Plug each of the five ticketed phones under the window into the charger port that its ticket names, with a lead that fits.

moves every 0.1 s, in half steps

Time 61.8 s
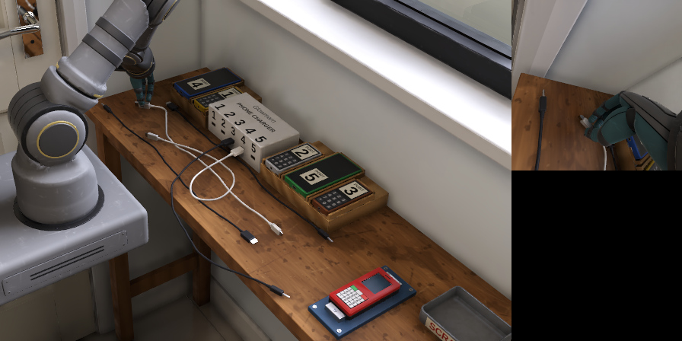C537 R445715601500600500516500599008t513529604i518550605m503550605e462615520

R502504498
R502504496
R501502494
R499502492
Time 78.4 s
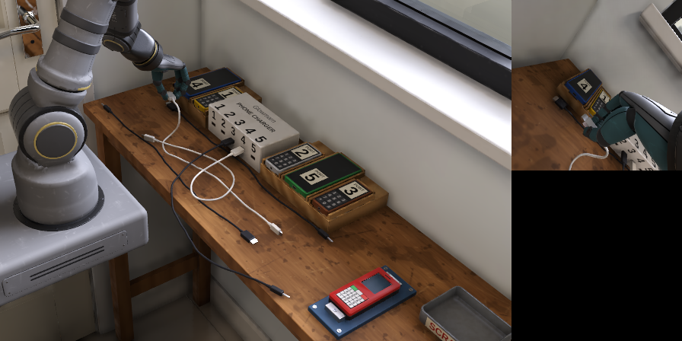C537 R463702584504600503582495557009t515528604i513551605m503549603e448602509

R535496447500550498500t502530485i503479491
R535496447500550498500t500529486
R535496447500550496500t499527488i502481492
R535496447500550496500t499524490i498484494m501493498
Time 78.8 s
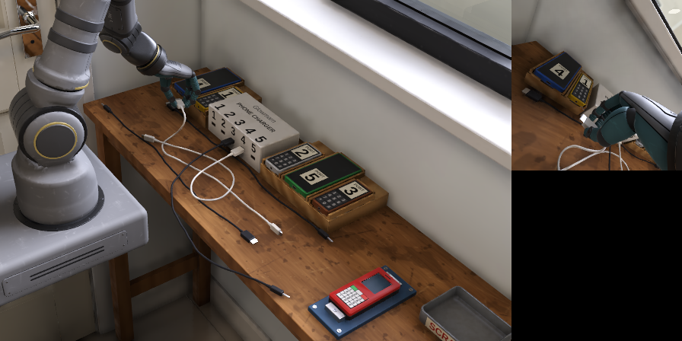C537 R468701577506600502593494536010t514528604i519550605m503551604e445601508

R535498447500548496500t500519493i498488496m501494498
R535498447500548496500t500516494i500490496m501495498
R535500447500548496500t501512496i499492497m500496498
R535500447498550496500t501509497i499495498m500497498e514504501
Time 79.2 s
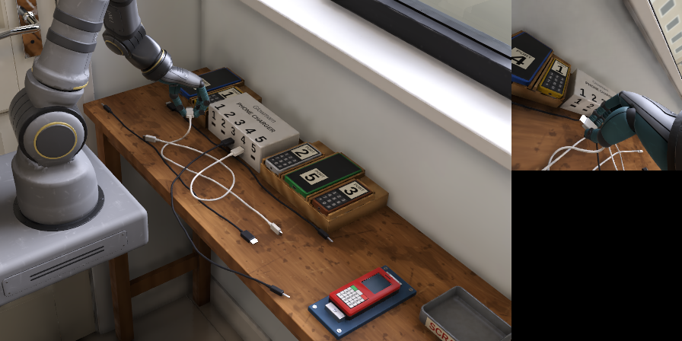C537 R474701567509600501599491506011t512527604i518551605m504552605e445600508

R535500447498550498500t501511497i499494498m500496498e518506502
R535502449498550498500t502518494i499489497m500494498
R535502447498548498500t503527488i499483493m500491496
R533504447498548496500t504530485i499480491m500489495
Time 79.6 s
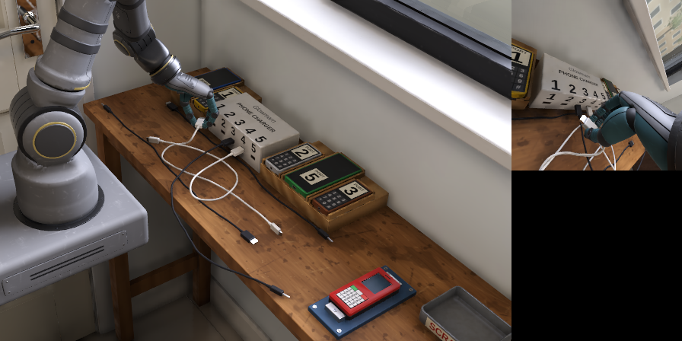C537 R480701559510600498597490478010t512528604i516551606m503551604e448601508

R533504447498548496500t503528487i500481492
R533504449498550496500t503525489i499484493m501490496
R535504449498550498500t503523490i495487494m501491496
R535506449498550498500t503519493i496490496m500493497
